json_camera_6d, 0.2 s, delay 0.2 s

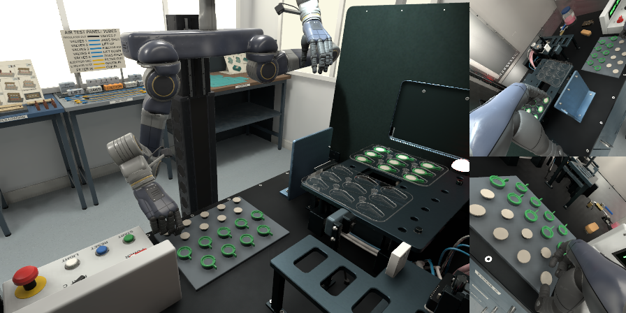R -175 195 746, 1 90 44, 76 28 -58, 19, tips 17 23 106, 17 70 107, 6 44 75, -10 40 66, -21 39 59. L 244 -295 931, 1 90 44, -16 -44 88, 96, tips 15 12 123, 21 -106 124, 4 -106 125, -13 -107 122, -28 -104 102. Base. Camera 1323, 0 -90 -44
{"right": {"position": [-0.175, 0.195, 0.746], "rotation": [0.645, -0.342, 0.683, 0.764, 0.281, -0.581], "gripper": 0.019, "thumb": [0.017, 0.023, 0.106], "index": [0.017, 0.070, 0.107], "middle": [0.006, 0.044, 0.075], "ring": [-0.010, 0.040, 0.066], "little": [-0.021, 0.039, 0.059]}, "left": {"position": [0.244, -0.295, 0.931], "rotation": [-0.987, 0.077, -0.138, -0.158, -0.438, 0.885], "gripper": 0.096, "thumb": [0.015, 0.012, 0.123], "index": [0.021, -0.106, 0.124], "middle": [0.004, -0.106, 0.125], "ring": [-0.013, -0.107, 0.122], "little": [-0.028, -0.104, 0.102]}, "base": [0.000, 0.000, 0.000]}

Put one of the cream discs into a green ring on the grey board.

{"right": {"position": [-0.176, 0.202, 0.747], "rotation": [0.647, -0.343, 0.681, 0.763, 0.282, -0.582], "gripper": 0.011, "thumb": [0.018, 0.028, 0.106], "index": [0.018, 0.065, 0.108], "middle": [0.006, 0.044, 0.074], "ring": [-0.010, 0.040, 0.066], "little": [-0.020, 0.039, 0.059]}, "left": {"position": [0.245, -0.295, 0.931], "rotation": [-0.987, 0.076, -0.139, -0.158, -0.438, 0.885], "gripper": 0.096, "thumb": [0.015, 0.012, 0.123], "index": [0.021, -0.106, 0.124], "middle": [0.004, -0.106, 0.125], "ring": [-0.013, -0.107, 0.122], "little": [-0.028, -0.104, 0.102]}, "base": [0.000, 0.000, 0.000]}
